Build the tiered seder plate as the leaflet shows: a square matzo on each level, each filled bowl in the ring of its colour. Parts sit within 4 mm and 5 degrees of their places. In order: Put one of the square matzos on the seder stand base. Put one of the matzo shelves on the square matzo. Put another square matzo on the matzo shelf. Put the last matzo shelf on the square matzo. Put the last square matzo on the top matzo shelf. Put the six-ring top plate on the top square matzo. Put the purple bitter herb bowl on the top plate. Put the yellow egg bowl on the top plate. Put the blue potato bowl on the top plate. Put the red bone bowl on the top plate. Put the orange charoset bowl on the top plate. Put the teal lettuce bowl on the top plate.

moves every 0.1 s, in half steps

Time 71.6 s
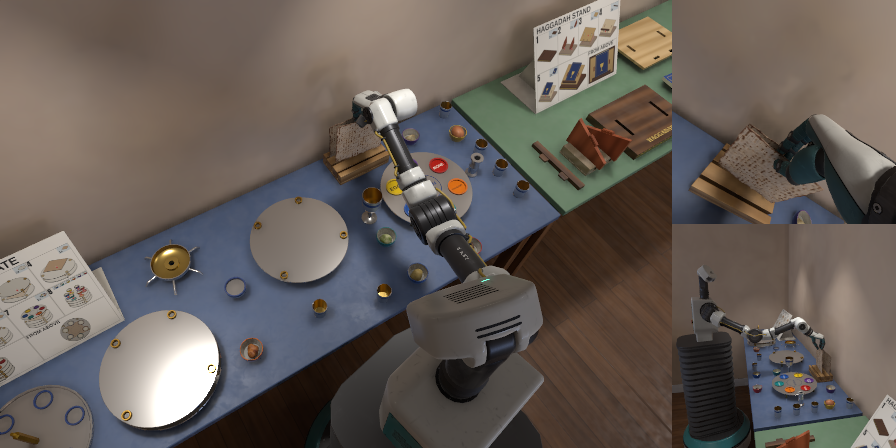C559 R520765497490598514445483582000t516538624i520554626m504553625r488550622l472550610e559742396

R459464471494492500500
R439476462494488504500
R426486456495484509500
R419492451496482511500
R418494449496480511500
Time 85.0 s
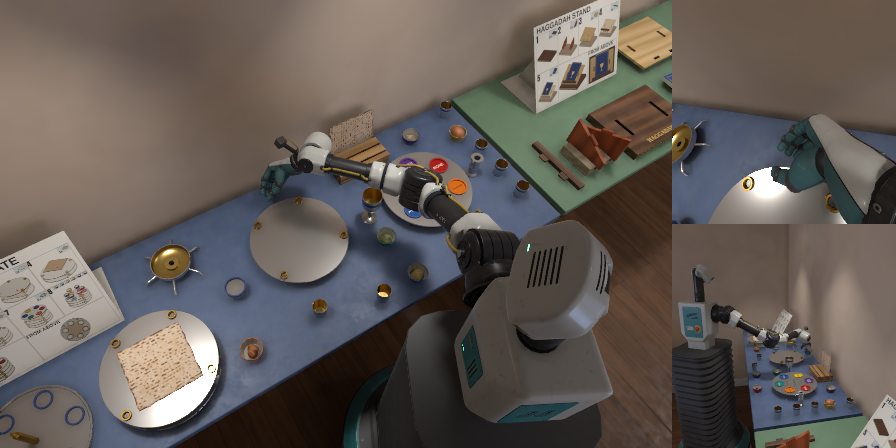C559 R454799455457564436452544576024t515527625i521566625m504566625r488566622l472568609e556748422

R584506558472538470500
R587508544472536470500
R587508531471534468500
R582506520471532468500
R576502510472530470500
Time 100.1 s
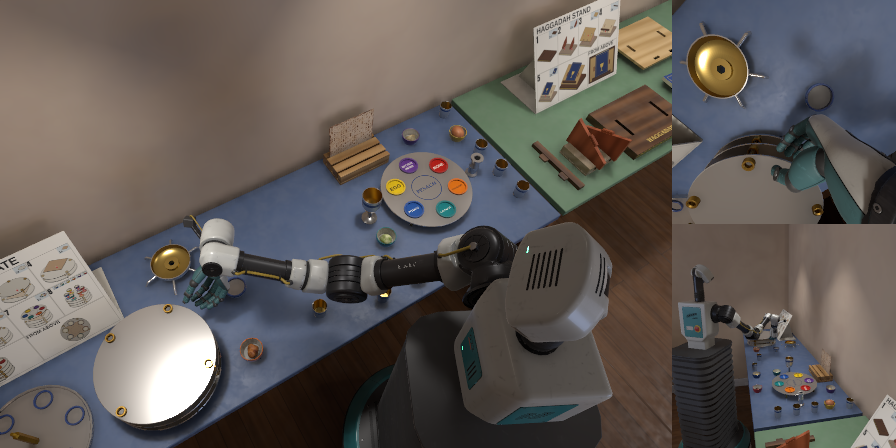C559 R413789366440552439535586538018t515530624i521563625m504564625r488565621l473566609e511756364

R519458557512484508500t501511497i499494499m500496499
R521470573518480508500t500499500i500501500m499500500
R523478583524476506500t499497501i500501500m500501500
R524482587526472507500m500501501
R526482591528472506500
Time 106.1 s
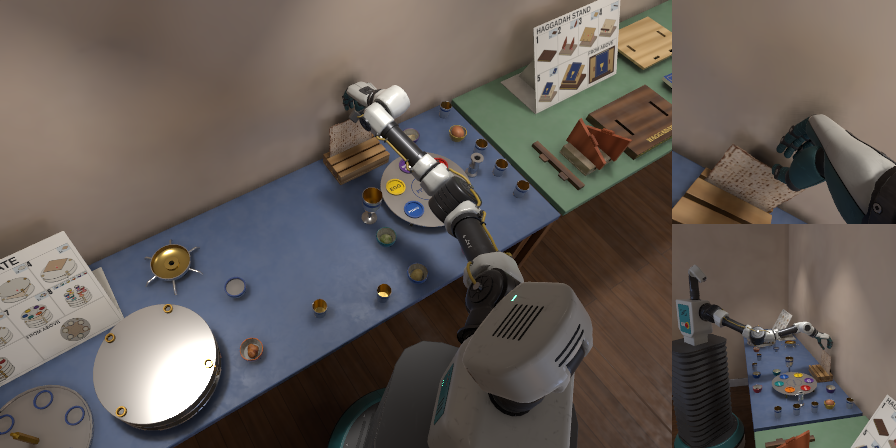C559 R514766508483595525448469580017t515531624i521562625m504563626r488564621l473565609e573738406

R504496499503500500500
hold
hold
hold
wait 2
R502496493
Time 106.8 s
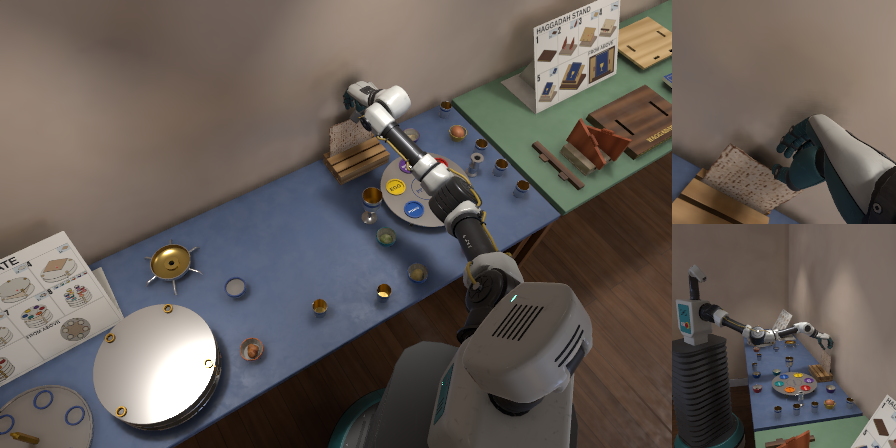C559 R514766509483595527448469579017t515531624i521562625m504563626r488564621l473565609e573738406

hold
hold
R502494496
hold
hold
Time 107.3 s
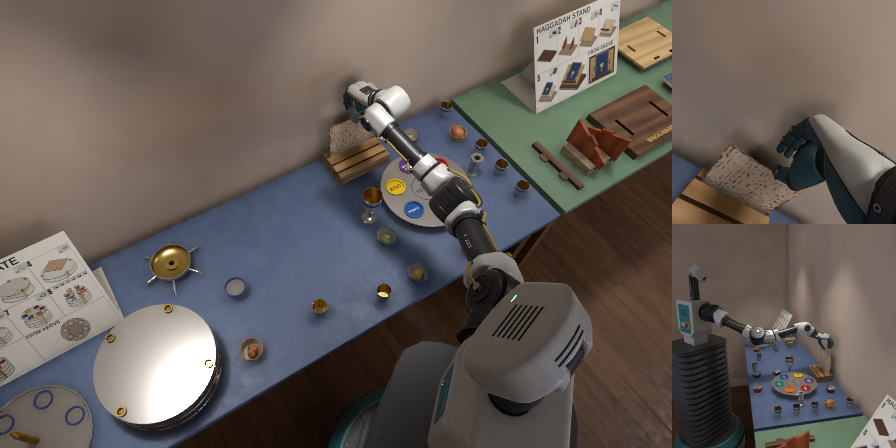C559 R514766509483595527448469579017t515531624i521562625m504563626r488564621l473565609e573738406

R500504494
R500512494
R500524494
R500532494
R500536494499502501500
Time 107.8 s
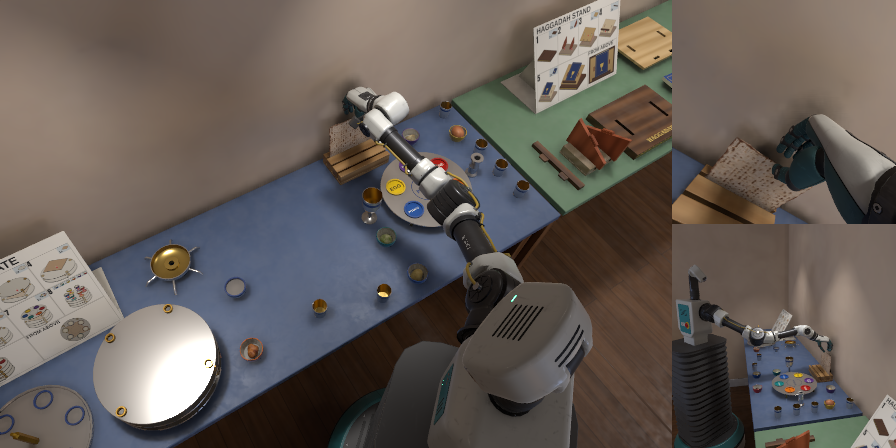C559 R514771509483595526448469579017t515531624i521562625m504563626r488564621l473565609e572740405

R500532494
R500520494500500500500
R500512494
R502502496
hold
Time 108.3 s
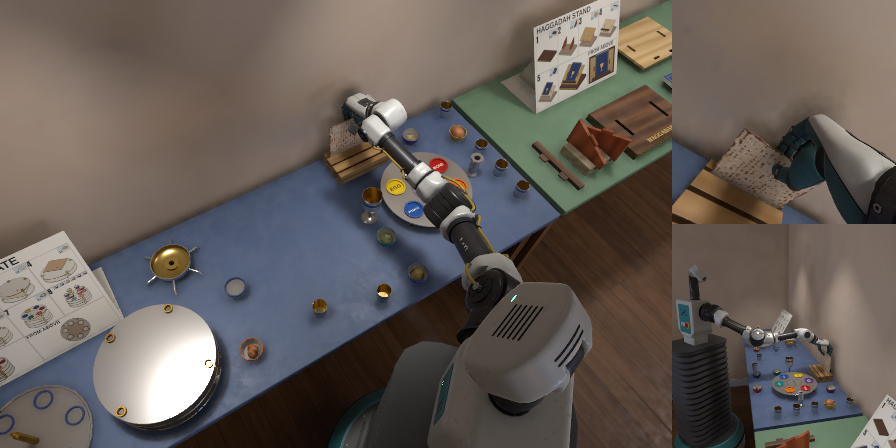C559 R513777508483595526448469580017t515531624i521562625m504563626r488564621l473565609e570742404

hold
Rt500505500i500497500m500494499r500496500l500495500
hold
Rt500505500i500496501m500494500r500496500l500494500
Rt500505500i500496500m500495500r500496500l500494500
Rt500504500i500495500m500495500r500496500l500494500
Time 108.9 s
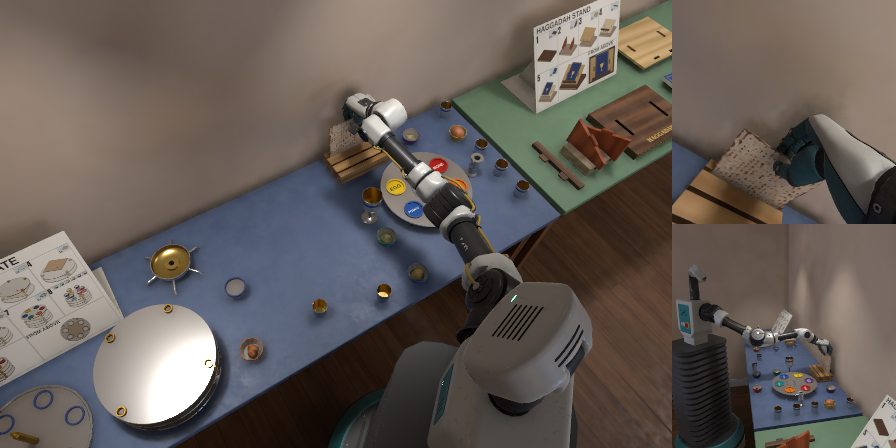C559 R513777509483595526448469580006t515536624i521558626m504556625r488559621l473559610e570742404

Rt500505500i500494500m500495500r500495500l500494500
Rt500500499i500495500m500500499r500495500
Rt500503499i500497500m500498499r500493500l500496500
Rt501509497i500498498m500497498r500497500
Rt501515496i499496498m500496499
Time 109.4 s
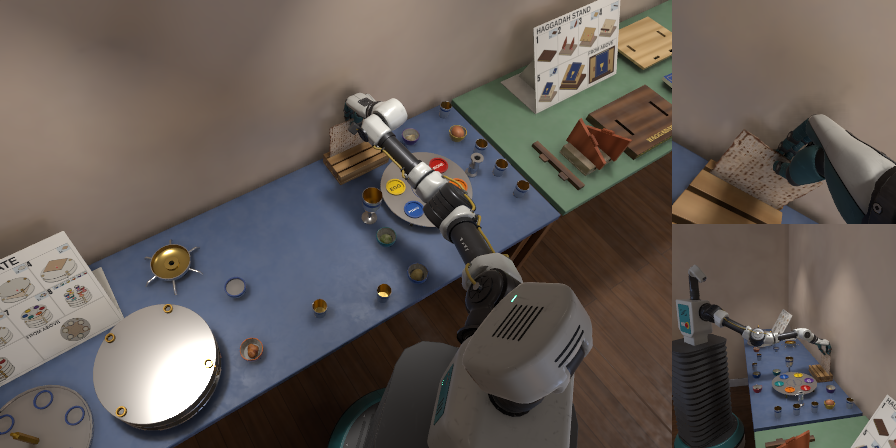C559 R513777509483595526448469580002t515536625i521553626m504553625r487553622l472552610e570742404

Rt502518493i499495497m500496498r500498499
Rt502517494l500498499
Rm501495498r501496498
Rt502515495
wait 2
R503492494
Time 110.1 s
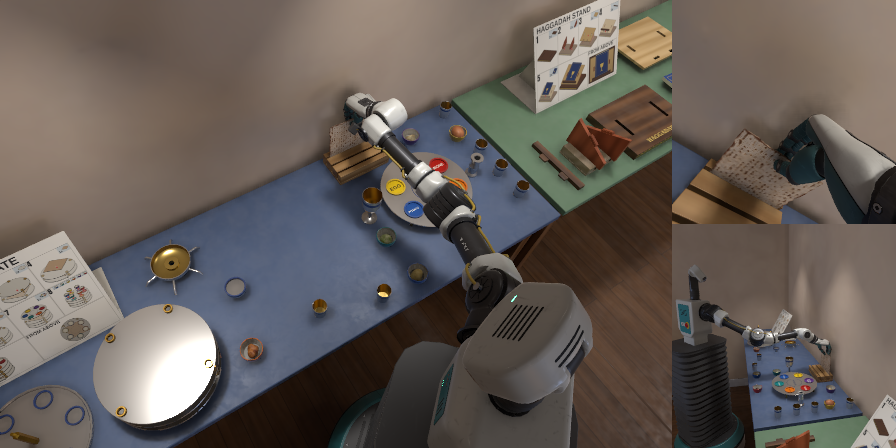C559 R514777508483595526448469580000t515538625i520553625m504553625r488553622l472551609e570742404

R503484494497502500500
R505474493494502497500
R506462489492502497500
R509454483489502494500
R509448481486500491500
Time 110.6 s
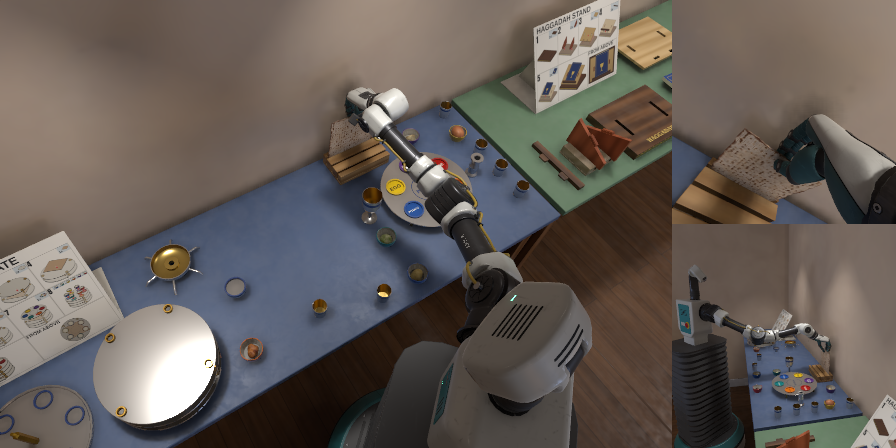C559 R515772507486597520448476582000t515538624i520553625m504553625r488553622l472551609e571739405

R503446476486498491500
R492450470489494494500
R472460460493488495500
R451468452496484498500t500514495r500501500
R431484441497478500500
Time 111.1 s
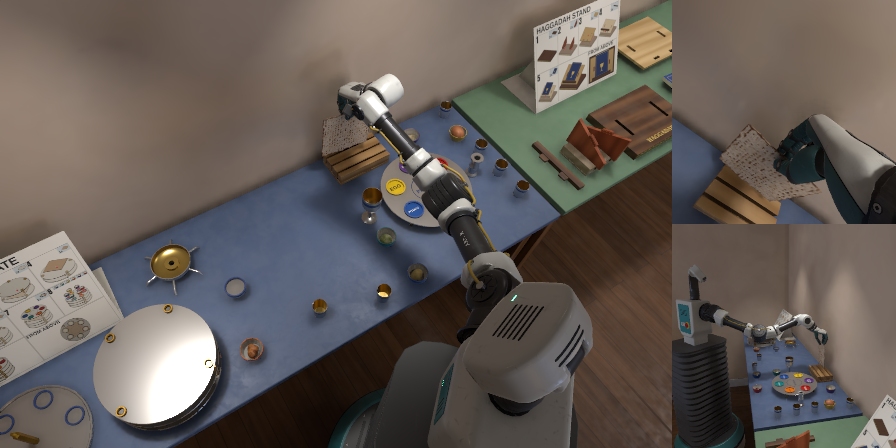C559 R510761499491599511441485579000t516539624i520555625m504552625r488551621l472550609e568736407

R421494434499474501500
R417498429500472503500
R420498429500474503500
R422498425498474504500
R423496424498474504500
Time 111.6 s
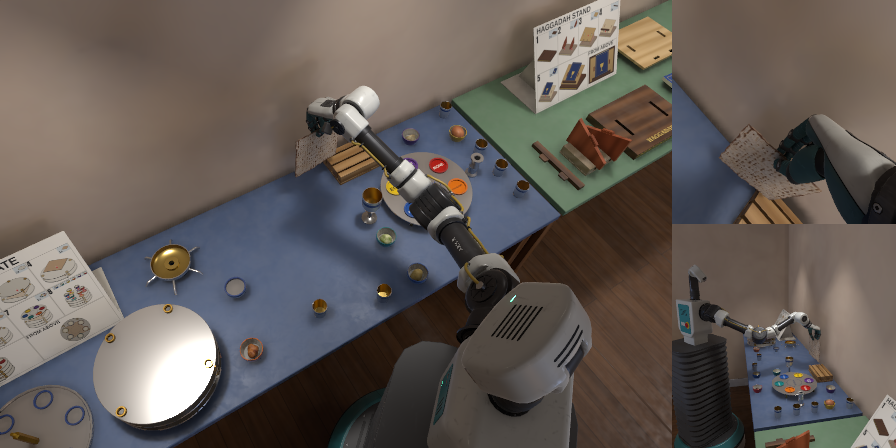C559 R486761480486599508423484562000t516539624i520555625m504552625r488552621l472550609e562741403

R426494421501472504500
R429492421501474504500t499514495m500496498
R432490421500474506500
R432490421500474506500
R432488419501474507500
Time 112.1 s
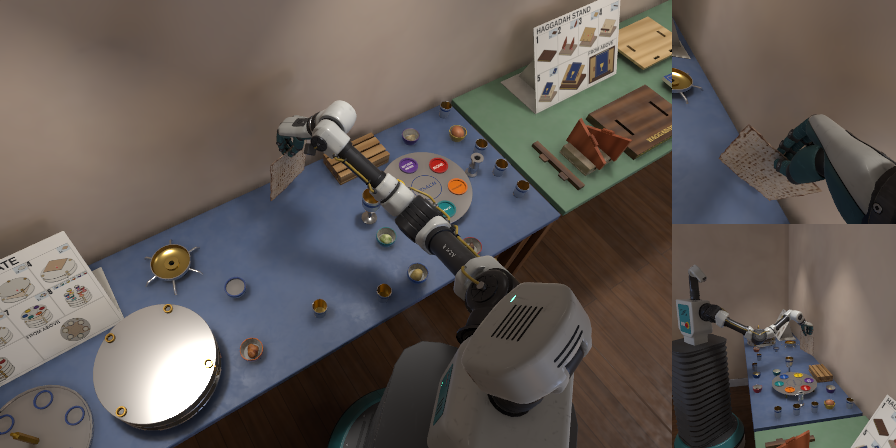C559 R469760462481598505412481544000t515539624i520555625m504552625r488552621l472550609e553747398

R435488419501476507500
R436486417501476507500
R442486423500478506500
R462490448501486504500
R486494478
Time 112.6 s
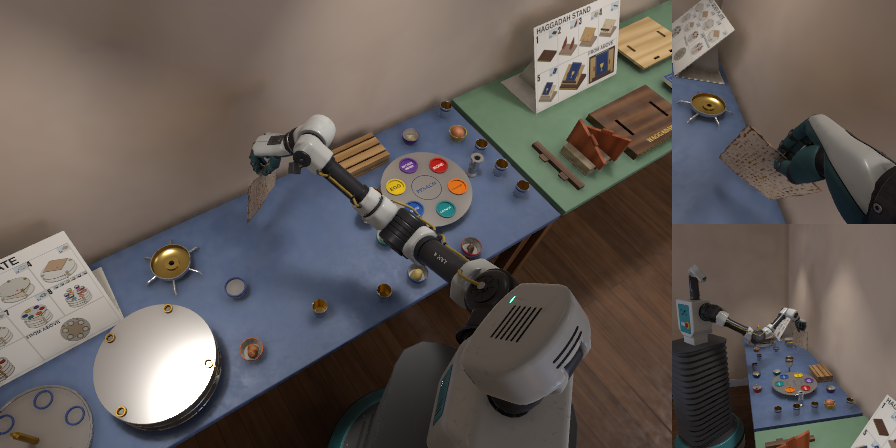C559 R453758443476597502406476526000t515539624i520555625m504552625r488552621l472550609e544750392

hold
hold
hold
hold
R501496499
hold
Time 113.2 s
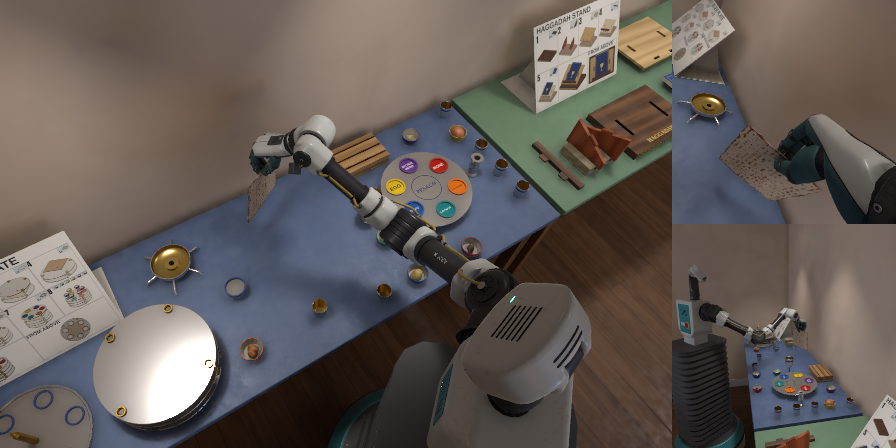C559 R454758443476597502406476526000t515539624i520555625m504552625r488552621l472550609e544751391

hold
hold
R479492462500490503500t498514495i500494498m500495497
R454488428500480506500
R440486409501474507500
R440486409501476507500
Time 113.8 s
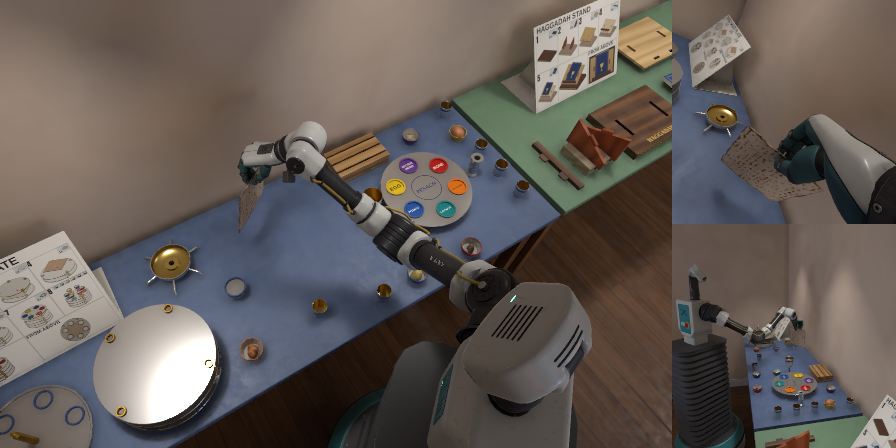C559 R446757432473596499405473515000t515539624i521555625m503552625r488552621l472550609e539752387

R442484409500476508500
R444482411500476508500
R447484411501478510500
R447484411501478510500
R447484408500476508500
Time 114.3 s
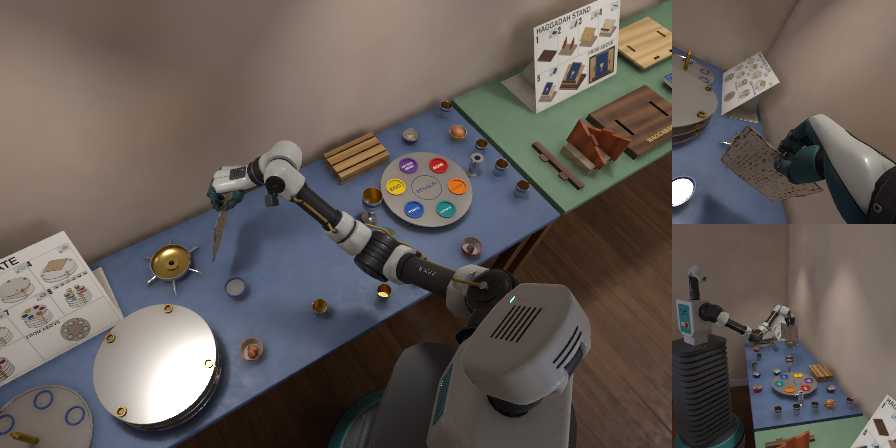C559 R432754412467594493406467498000t515539624i521555625m503552625r488552621l472550609e528754376

R447484405500476508500
R450484405501478510500
R452486406502478509500
R453486403501478510500
R454488401501478510500
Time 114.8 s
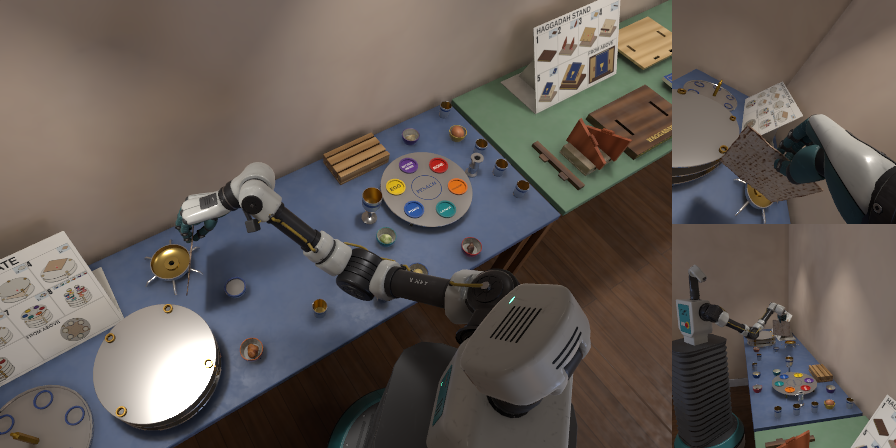C559 R417751385461591486412459476000t515539624i521555625m503552625r488552621l472550609e517753364

R457492401500478508500
R458492400501480507500
R461496400502480509500
R461500400501480510500
R463502399500480508500
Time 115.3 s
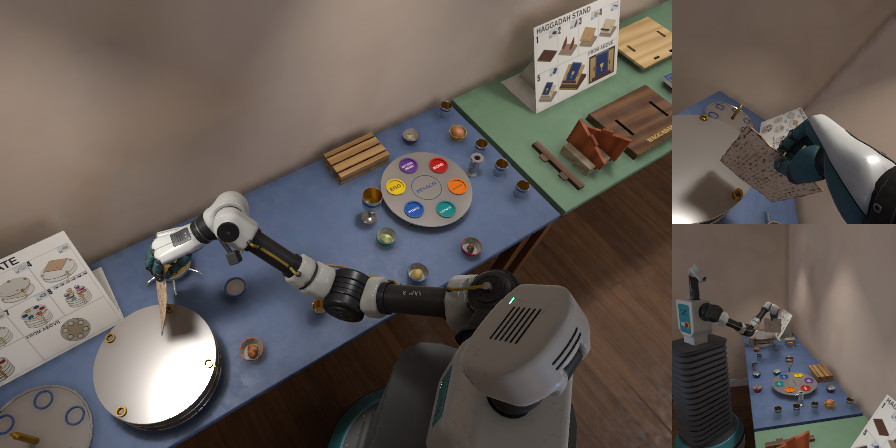C559 R405750360458588479421453460000t515539624i521555625m503552625r488552621l472550609e510750350

R466502396501482507500
R467504395501482507500
R470506395501482507500
R474504402501482507500
R480502415501484507500
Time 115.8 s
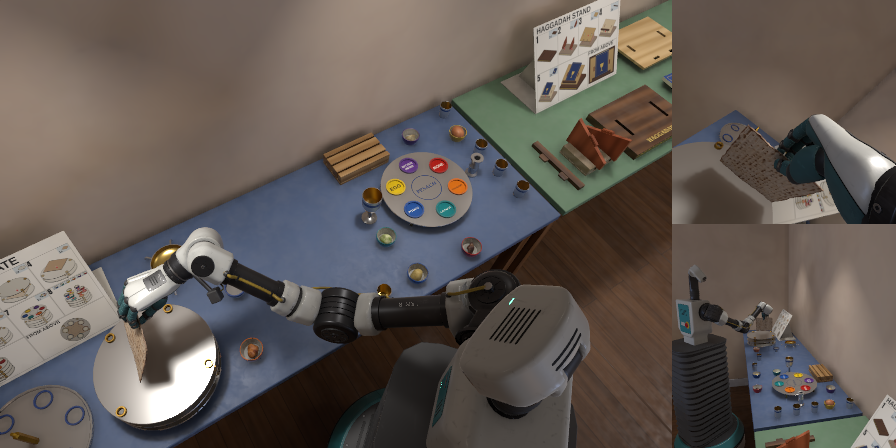C559 R397752333457586473432449448000t515539624i521555625m503552625r488552621l472550609e504746337

R486502437501490507500
R492500461501494504500
R497498481
hold
hold
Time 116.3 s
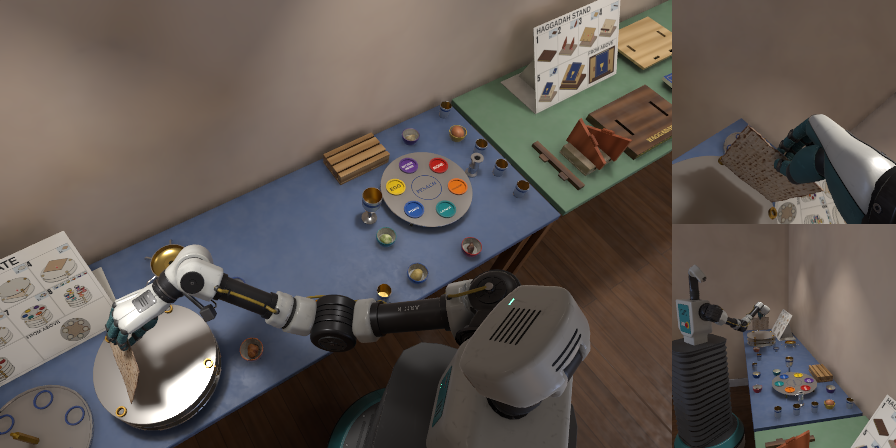C559 R394753324456585471436447444000t515539624i521555625m503552625r488552621l472550609e503744333

R503496497
hold
R503500497
R501506499499498501500
R503514500496498504500
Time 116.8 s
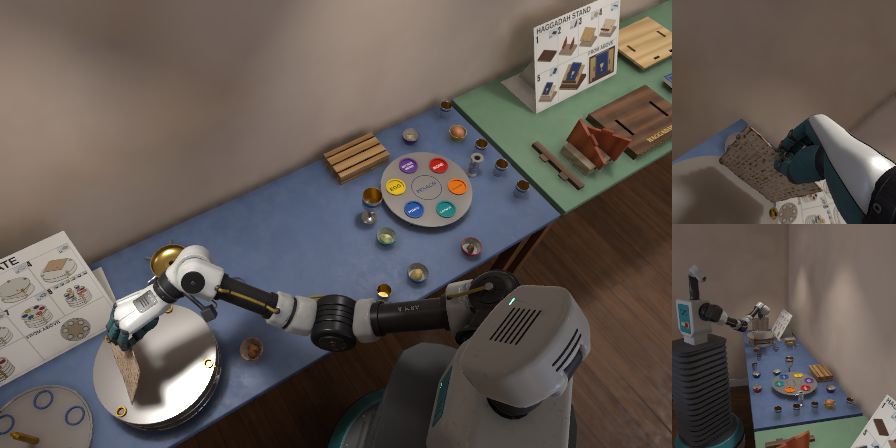C559 R394753324456584470437447444000t515539624i521555625m503552625r488552621l472550609e503745333

R503522503494498505500
R504526502495498507500
R503524500
R503518497499498501500
R500510497
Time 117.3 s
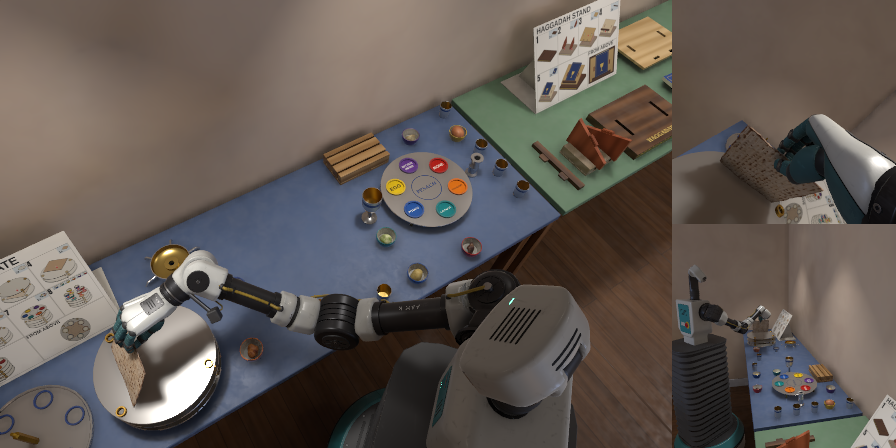C559 R394760325453582466440443445000t515539624i521555625m503552625r488552621l472550609e505748335

R506508500t499507498i500497499m501498499
R515506505t500499500i500499500m500499500
R522510510501500499500t500498500i500502500m500502500r500502500l500502500
R525512510503500497500t500496500i500505500m499504500r500505500l500505500
R524514508502500496500t500500499i500502500m500502500r500502500l500502500
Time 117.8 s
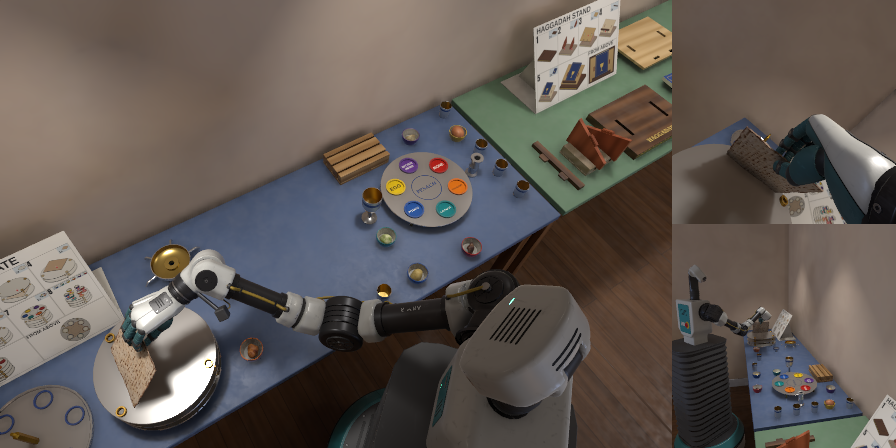C559 R399763327454583467439444444006t515536625i521558625m503555625r488555621l473553609e508752335

R524516508502500496500t500498500i500503500m500503500r500503500l500503500
R522520510503500497500t500492500i500508500m500510500r500509500l499512500
R524522511503500497500
R524524511502500496500t500491500i500509500m500511500r500510500l501510500
R522528510502500496500r500507501l500509500
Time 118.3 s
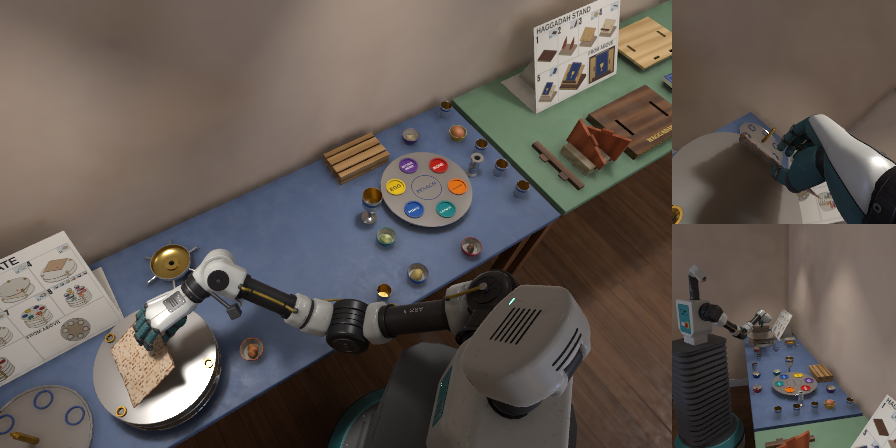C559 R404769330456584468437446444023t515528625i521566625m503566625r488564621l472565609e512757336

R521534508503500497500t500494499i500505500m501506500r500508501l500509500
R519536507503500497500t500496500
R518538505503500497500t500495500i500505500m500505500r500506500l500507500
R515542505502500496500
R514548504502500496500t500495500i500505500m500505500r500505500l500505500
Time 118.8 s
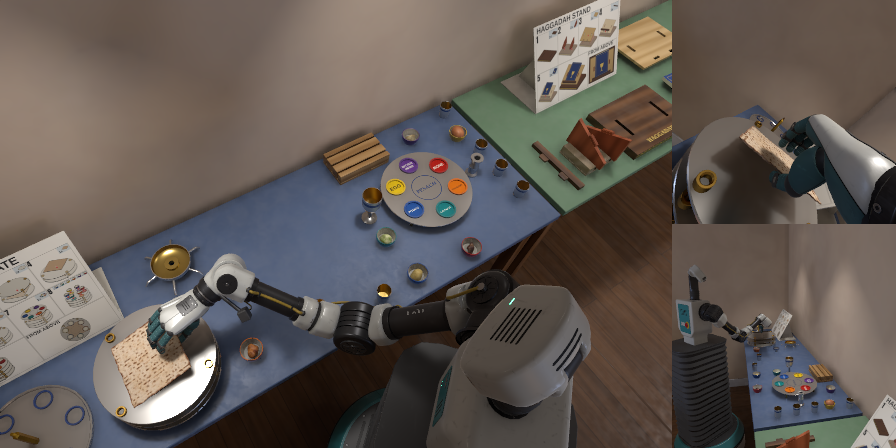C559 R409781333459586470436450443039t515520624i521574625m504574625r488575622l472577609e516762336

R511550503
R511538503501500499500
R517520507501500499500
R515502505
hold
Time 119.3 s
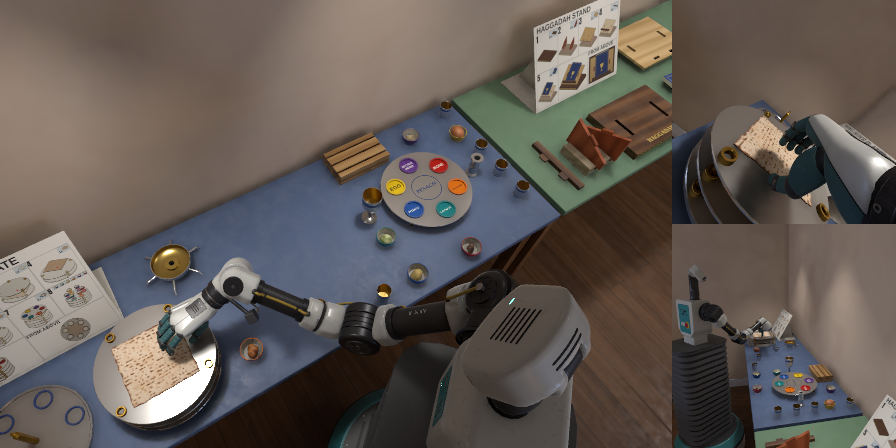C559 R412788335460587471435451442045t515517624i521577625m504577625r488577622l472579609e519765337

hold
hold
R501488499
R504480502
R510470508503498500500
R518466514508496500500t500506500i500494500m500495500r500494500l500494500
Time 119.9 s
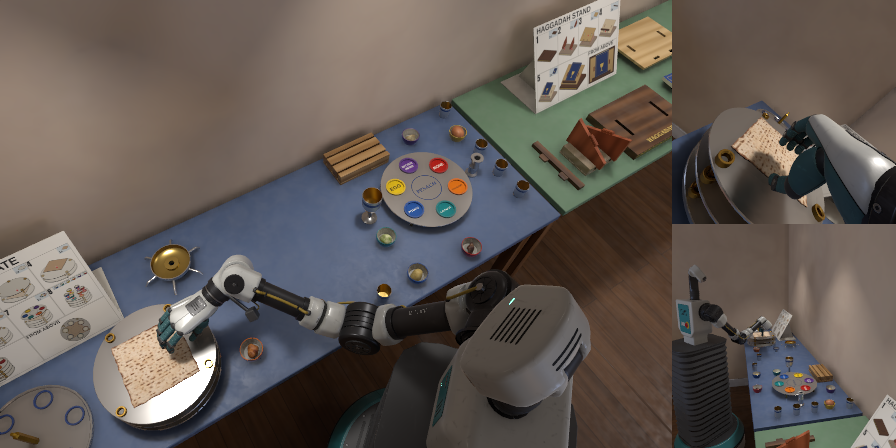C559 R412786335460587471435451442045t515517624i521577625m504577625r488577622l472579609e519765338

R528470528514492501500i500489500m500489500r500489500
R539486543520488501500t500506500r500495500l500494500
R549504558528482501500t500504500i500495500m500496500r500494500l500494500
R556518562534478502500t500504500i500498500m500498500
R560524567537476502500t500504500
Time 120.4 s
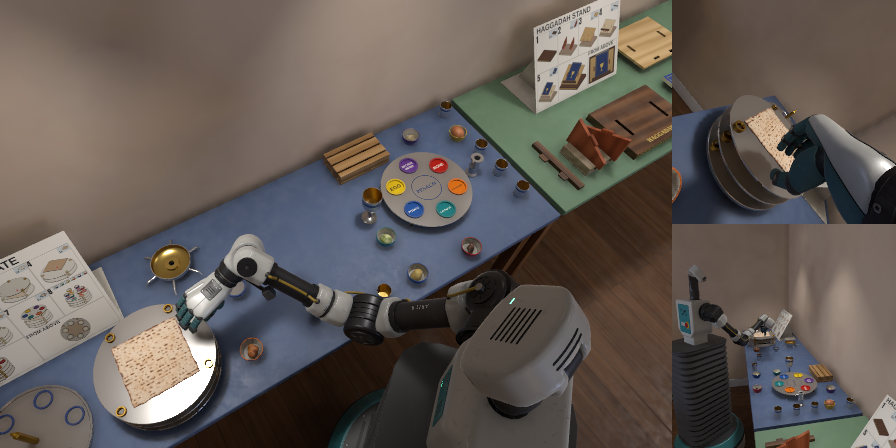C559 R423784348462591485444464425027t515524624i521566625m504567625r488567622l472570609e522767344

R560526567535476500500t500502500i500498500m500499500
R562526568535476500500t501507498i500496499m500498499
R560524570535476500500t500501500i500501500m500500501
R559522568535476500500i500502500
R560520567535476500500m500501501
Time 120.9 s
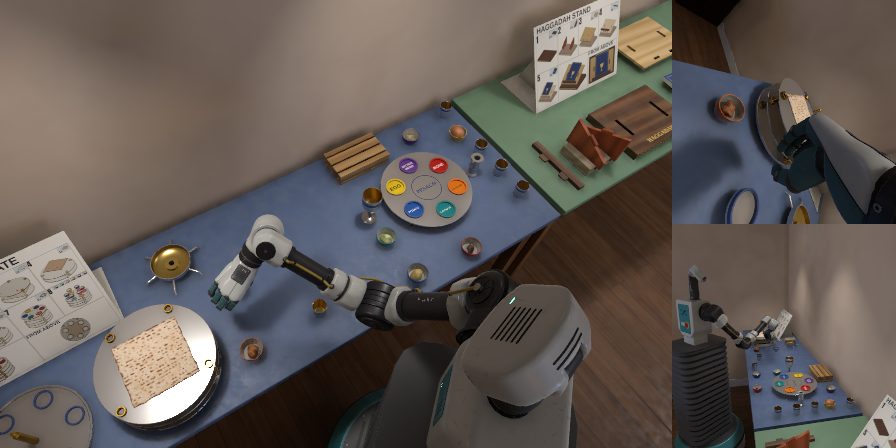C559 R438791367462592506463491408022t515528624i521565625m504566626r488566622l472569609e530770354

R562522568535476500500
R560520567535476500500
R554516559531478502500
R546512548524482500500
R534510534518488500500
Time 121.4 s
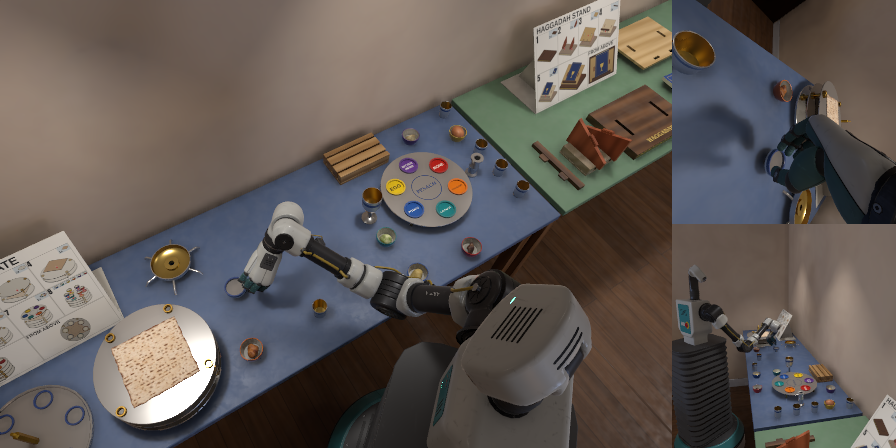C559 R452796385458587523482517403024t515527624i521566625m504566626r488566622l472569609e540773362

R522504521513492499500
R511500509507496499500
hold
hold
hold
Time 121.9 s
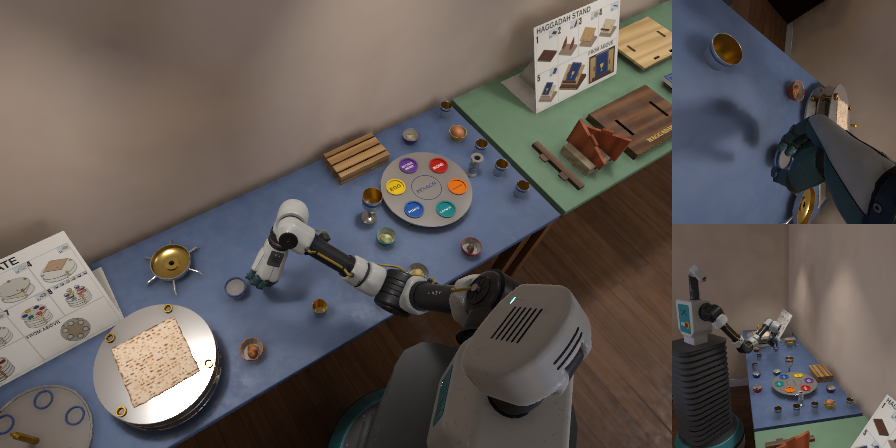C559 R455797388457586527486523404024t515527624i521566625m504566626r488566622l472569609e541773363

B499499500
B496497500
R503496497 B491494500
B487491500
B483488500
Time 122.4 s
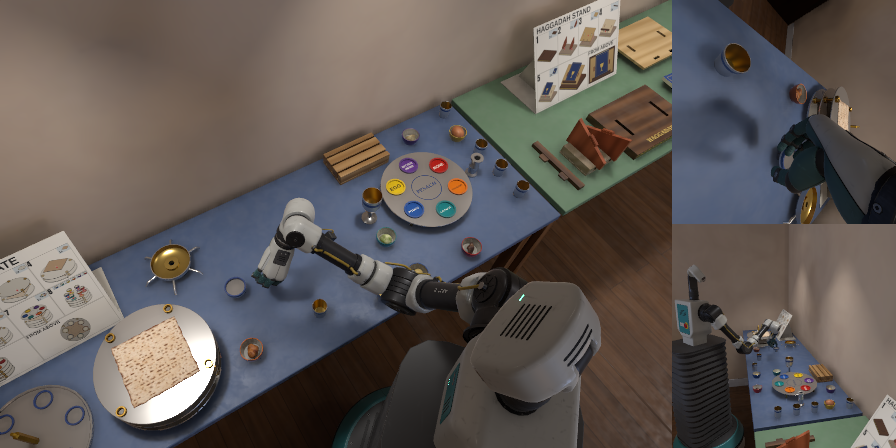C559 R460797389457586527485523404024t515527624i521566625m504566626r488566622l472569609e546774364

B478486500
B474483500
B471480500
B467478500
B464476500
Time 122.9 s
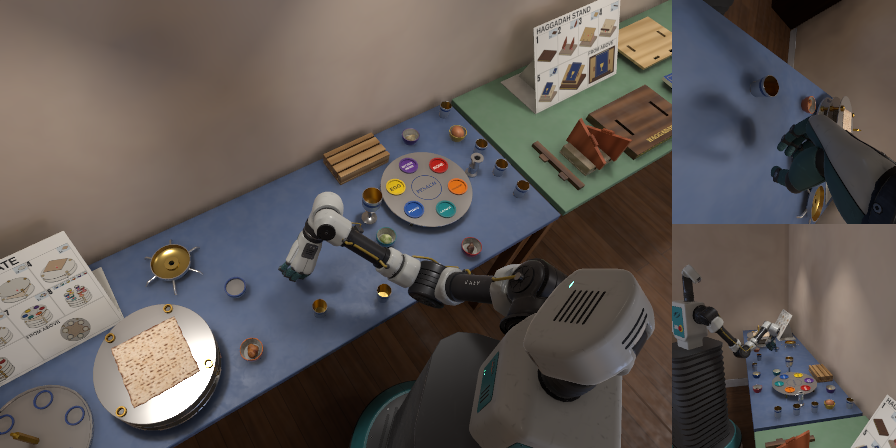C559 R479797395457586527485523404024t515527624i521566625m504566626r488566622l472569609e563773369

B462475500
B460473500
B458472500
B457471500
B455469500
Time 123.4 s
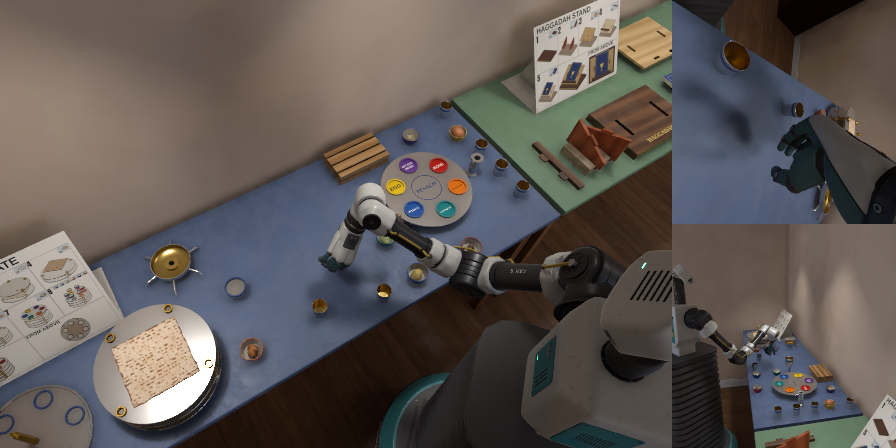C559 R505797402457586527485523404024t515527624i521566625m504566626r488566622l472569609e589773377

B455470500
B454470500
B456470500
B456470500
B458471500
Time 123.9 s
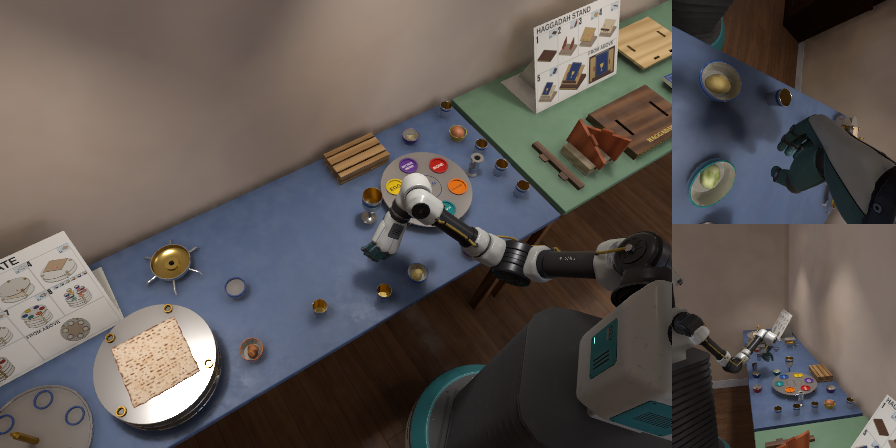C559 R534797410457586527485523404024t515527624i521566625m504566626r488566622l472569609e617773385

B460473500
B462474500
B464476500
B467478499
B470480499
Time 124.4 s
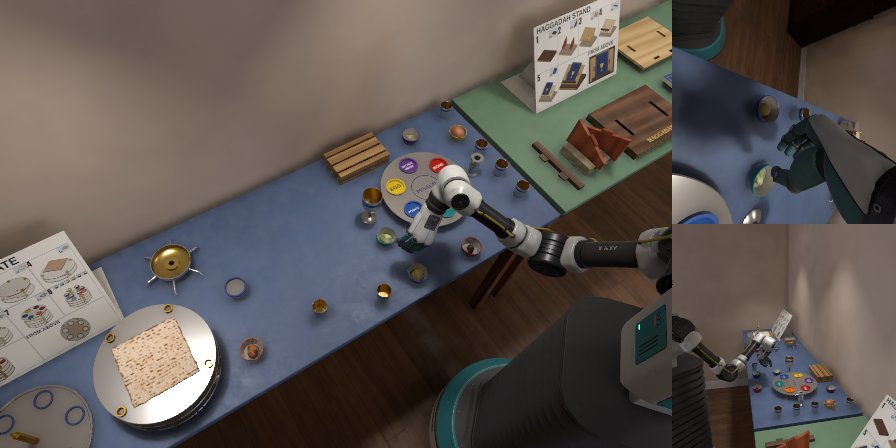C559 R555797416457586527485523404024t515527624i521566625m504566626r488566622l472569609e641773391

B474483500
B478485500
B483488500
B487491500
B491494500
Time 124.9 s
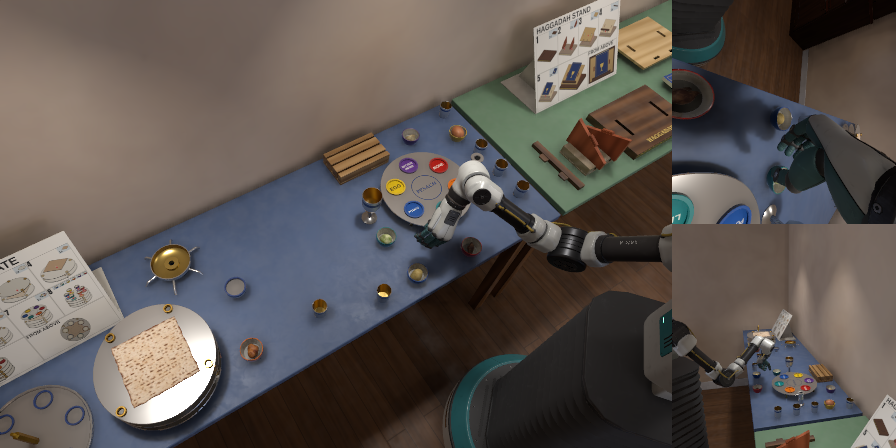C559 R568797420457586527485523404024t515527624i521566625m504566626r488566622l472569609e654773395

B495497500
hold
hold
hold
hold
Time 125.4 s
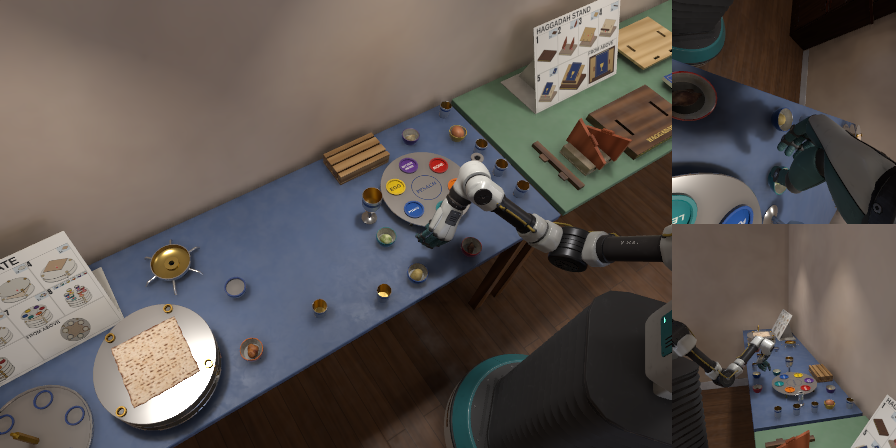C559 R569797420457586527485523404024t515527624i521566625m504566626r488566622l472569609e656773396

hold
hold
hold
hold
R508496503506496500500
R519496509510492499500
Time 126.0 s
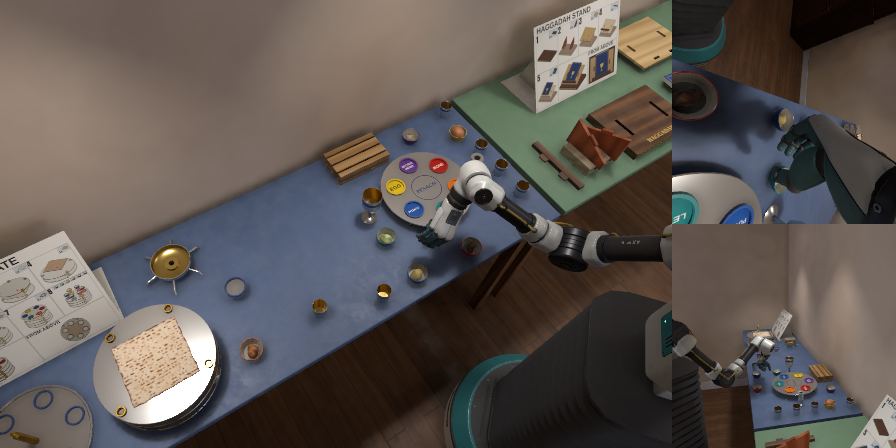C559 R570797421457586528486524404024t515527624i521566625m504566626r488566622l472569609e656774396

R537496520518486500500
R550496528526480498500
R562498536534474499500
R571496543540470496500
R576496545543468496500
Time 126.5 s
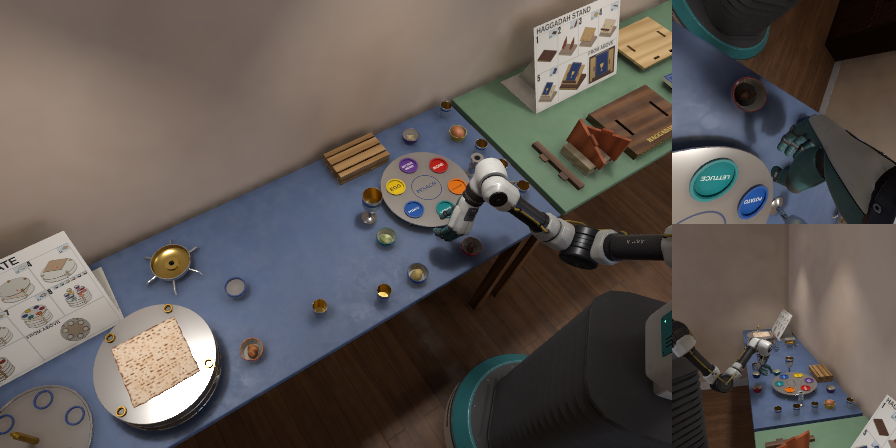C559 R583797430451578539504547412024t515527624i521566625m504566626r488566622l472569609e666776399

R576496545543468496500
R574498543543468496500
R571498543544468495500
R569500543544468495500
R566502543543470494500
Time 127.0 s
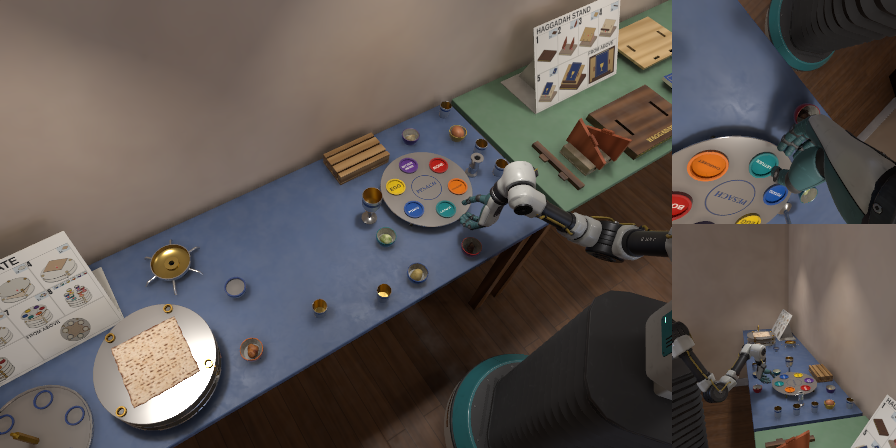C559 R601796442440562551528575441024t515527624i521566625m504566626r488566622l472569609e687777405

R557504540537474493500
R548506535533476495500
R533504524524482497500
R521502514514488498500
R507498505507496499500
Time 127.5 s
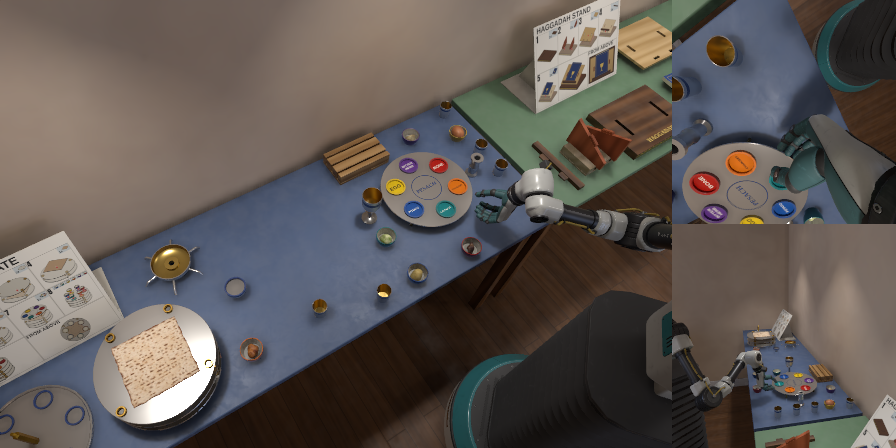C559 R611798450433552553540586467024t515527624i521566625m504566626r488566622l472569609e704773410

R500498500
hold
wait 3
R499498499
hold
R499498499
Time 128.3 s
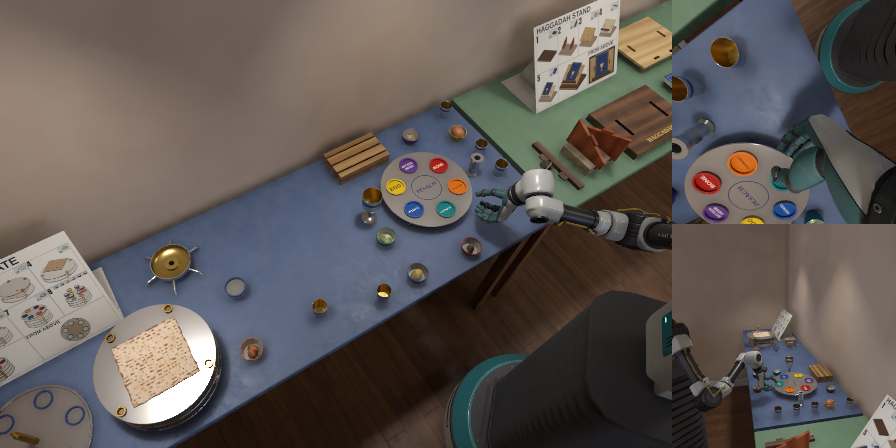C559 R612798451433551553540586469024t515527624i521566625m504566626r488566622l472569609e704773409

hold
hold
R499506499
R497514497499500499500
R496528498496500496500
R494538500496498496500
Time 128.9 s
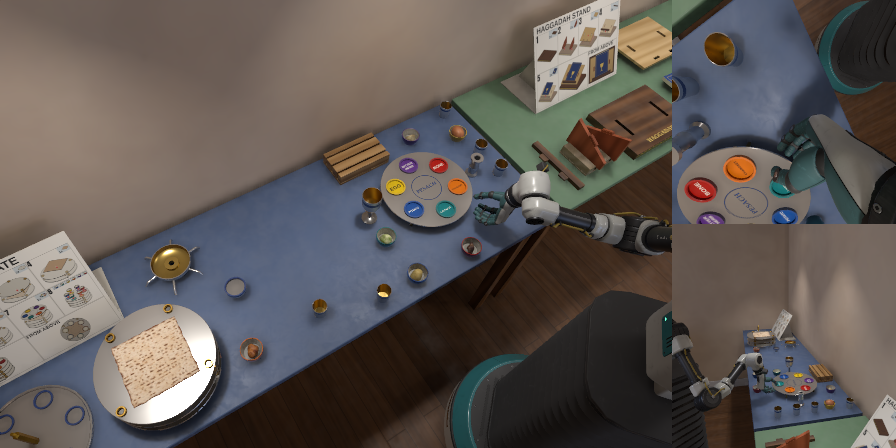C559 R611801451433553553541585467024t515527624i521566625m504566626r488566622l472569609e702775407

R491542502
R489536502
R483524508503500503500
R480512513507500507500
R477504516508500509500
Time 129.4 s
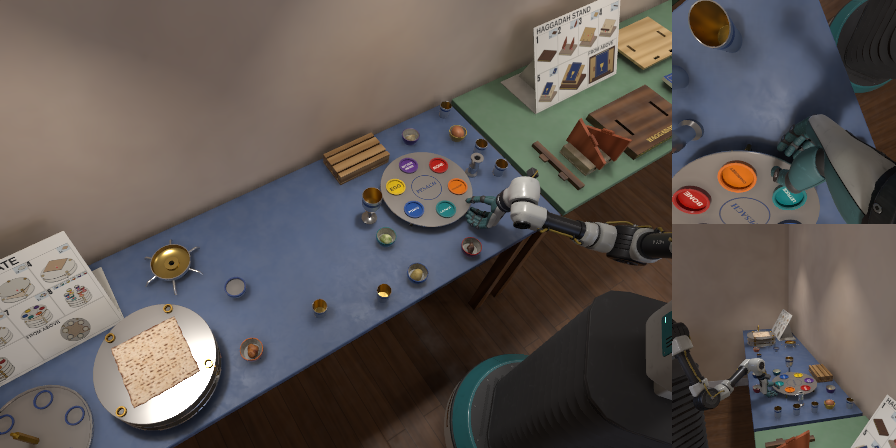C559 R607810453432550553540586469024t515527624i521566625m504566626r488566622l472569609e698779402

R477500516509500510500
R481498512508500509500
R488500508505500506500
hold
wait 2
Rt500505500i500496500m500494500r500494500l500495500
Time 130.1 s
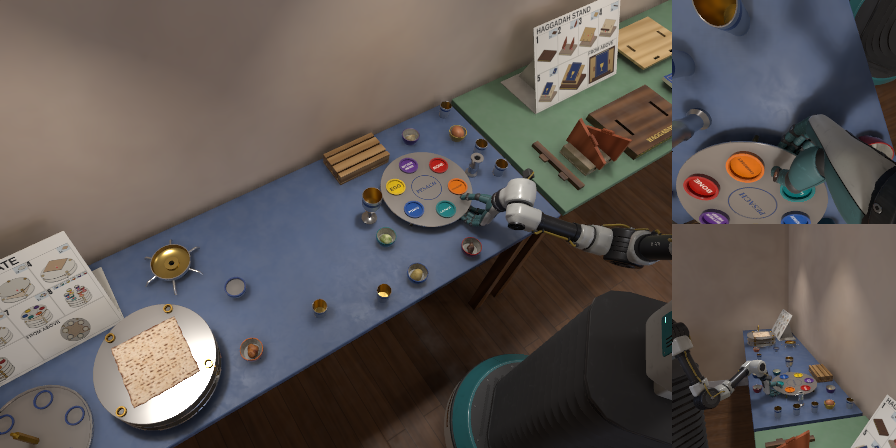C559 R604810456429544555535590473024t515527624i521566625m504566626r488566622l472569609e696780401

hold
Rt500505500i500496500m500494499r500494500l500495500
Rt500505500i500496500m500494499r500494500l500495500
Rt500504500i500496500m500494500r500494500l500495500
Rt500505500i500495500r500494500l500495500
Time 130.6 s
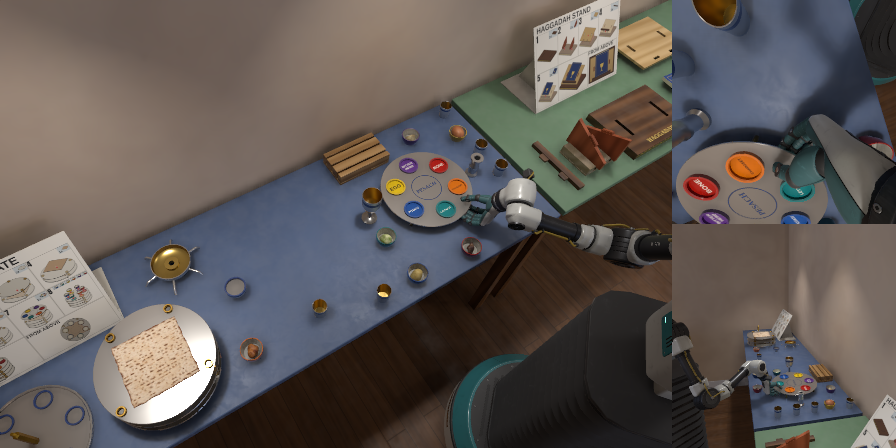C559 R604810456429544555535590473009t515535625i521560625m504557625r488557622l472561609e696780401

Rt500505500i500495500m500495500r500494499l501500500
Rt500500499i500495500m500495500r500499499l501501500
Ri500495500
Rt500500499i500495500m500500499
Rt501517495i500494497m500496497r500498499l500499500
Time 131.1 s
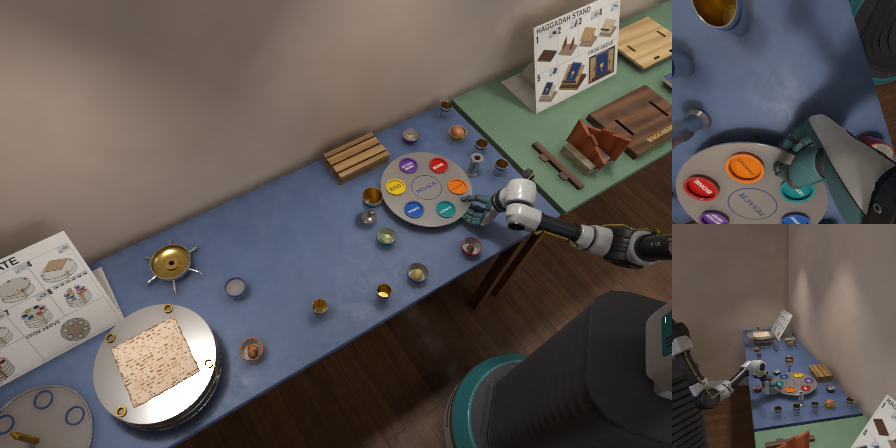C559 R604810456429544555535590473004t515535624i521554626m504553626r488555622l473561609e696780400

Rt503530488i499487493m501492495r500497499l500498500
Rt505539480i498481489m501489494r501495498l500498499
Rt505536481m501488494r501494497l500497499
Rr501493497
Rr501494497
